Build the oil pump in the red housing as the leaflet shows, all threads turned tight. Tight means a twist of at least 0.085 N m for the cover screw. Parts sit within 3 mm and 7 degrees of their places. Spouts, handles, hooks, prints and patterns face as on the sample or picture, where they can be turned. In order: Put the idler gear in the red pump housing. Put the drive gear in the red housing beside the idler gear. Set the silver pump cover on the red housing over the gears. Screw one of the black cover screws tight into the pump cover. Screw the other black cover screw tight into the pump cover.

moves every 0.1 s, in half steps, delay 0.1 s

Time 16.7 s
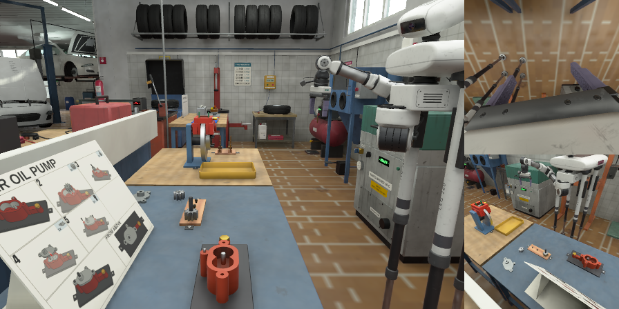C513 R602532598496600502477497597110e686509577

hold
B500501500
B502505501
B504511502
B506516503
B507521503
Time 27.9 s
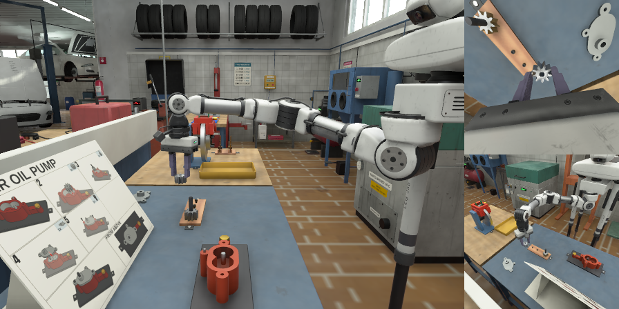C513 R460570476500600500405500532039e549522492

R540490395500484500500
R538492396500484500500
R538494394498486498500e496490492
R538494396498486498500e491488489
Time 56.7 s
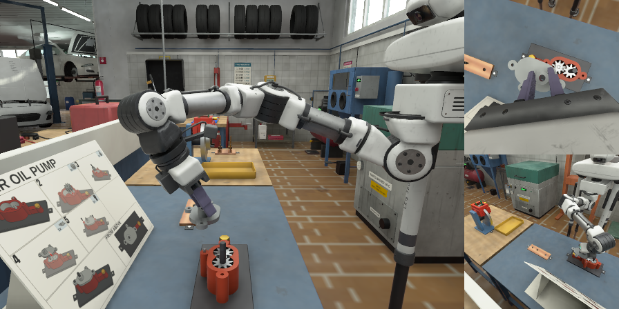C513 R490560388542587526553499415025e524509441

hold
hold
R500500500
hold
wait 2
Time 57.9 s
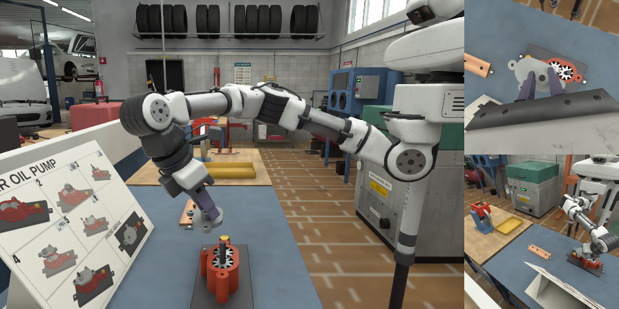C513 R492561384541587528556500417025e524510439

R533506452
R524506462
R517504475
R509502487
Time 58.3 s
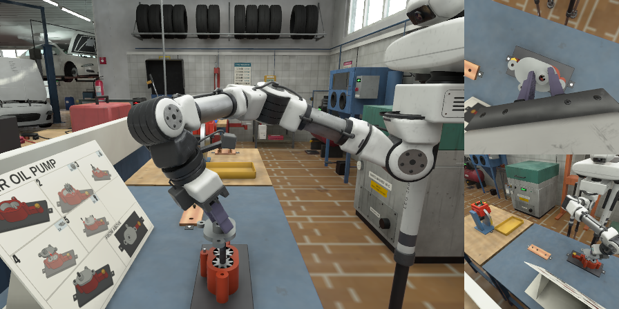C513 R498562374541587528556500417025e523509434

R504500494
R500502498
R500508500
R500510500
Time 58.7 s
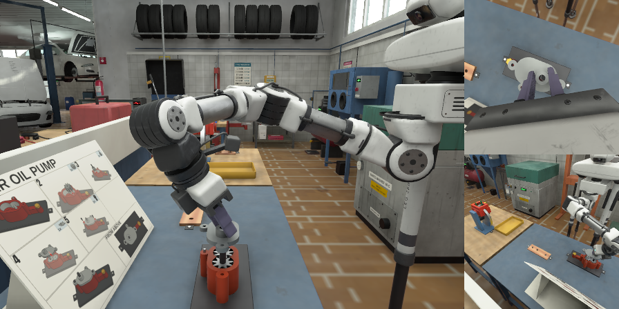C513 R500563372541587528556500417025e523510433

R500510500
R500510500
R500512500
R500520500
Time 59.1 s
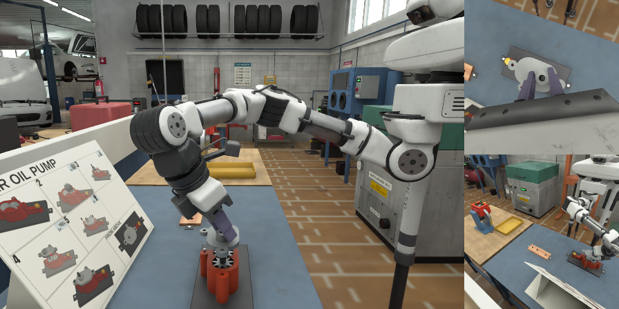C513 R500565372541587528556500417025e523511434

R500526500
R500528500e496510498
R500526500e498506500
R500520500
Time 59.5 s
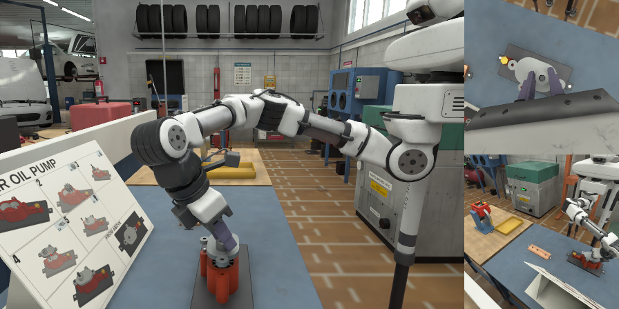C513 R500570372542587528556500417025e522513434

R500516500
R500512500
R500512500
hold
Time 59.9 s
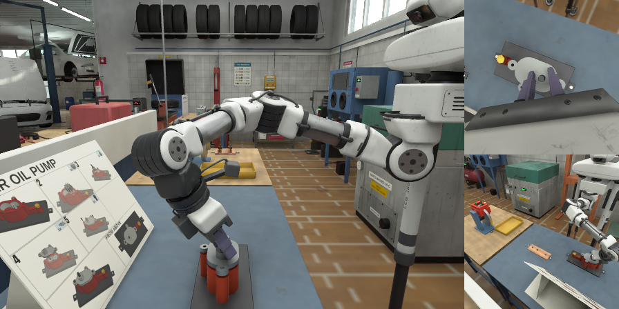C513 R500574372541587528556500417025e522515434

hold
hold
R500502500500500500513
hold
hold
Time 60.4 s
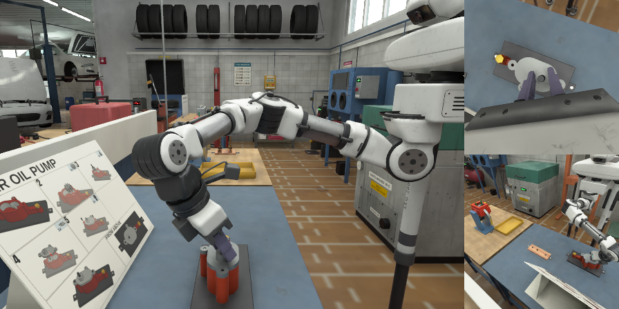C513 R500575372541587528556500417025e521515434

hold
hold
hold
R500486500
R500472500500498500484
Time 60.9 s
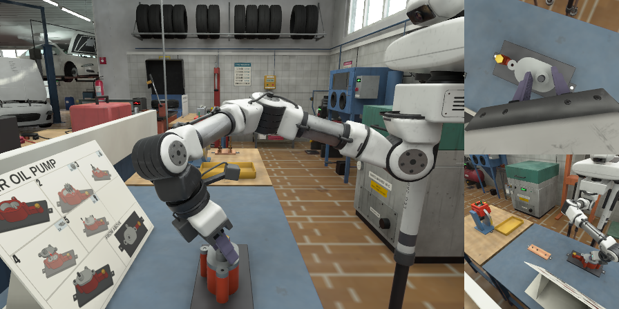C513 R500575372541587528556500417038e521515434

R500456500498496500500
R500448504498492502500e510470499
R493454522498488502500e513468513
R488466541496482504500
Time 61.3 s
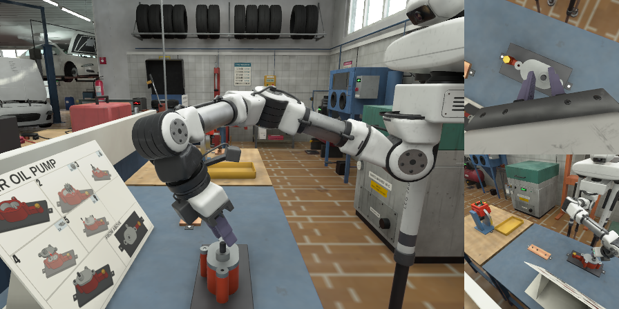C513 R499566373539587529559500419022e523512434

R483484555492474504500
R482496559488468503500
R478506567486464503500e514498563
R477510576486462503500e518498569
